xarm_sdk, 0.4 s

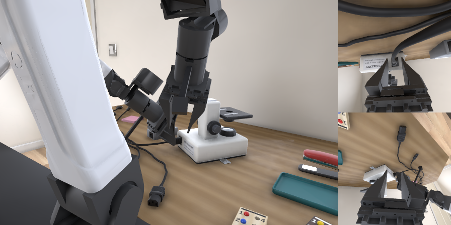R 319 -246 964, 36 31 -88, -39 90 16, 38. L 507 -95 836, 65 -44 -62, 56 83 0, 36. Camera -53 -478 1102, 80 55 -24, 57 -82 1
right.set_servo_cartesian([318.8, -245.7, 964.4, 169.4, 26.5, -161.2])
right.set_gripper_position(430)
left.set_servo_cartesian([507.0, -94.7, 836.5, 179.9, 52.0, 145.5])
left.set_gripper_position(404)

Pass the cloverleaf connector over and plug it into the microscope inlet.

right.set_servo_cartesian([318.8, -245.7, 964.4, 169.4, 26.6, -161.1])
left.set_servo_cartesian([489.3, -85.3, 883.2, 180.2, 53.6, 145.6])
